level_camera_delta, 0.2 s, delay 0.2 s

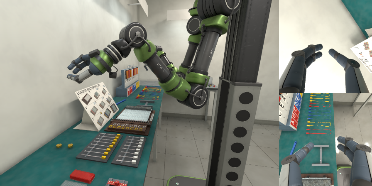R 116 111 1475, 14 78 61, 99 -7 -14, 62, tips 0 -40 146, 12 39 146, -12 39 147. L -227 48 496, -91 31 26, -1 64 -77, 16, tips 0 17 146, 12 -16 147, -12 -16 147. Base. Camera 481, 0 24 97, 100 0 0

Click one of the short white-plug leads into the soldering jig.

R500499499500500500501t500500500i500500500m500500500 L500545543498507486501t500500500i500500500m500500500 B500500500
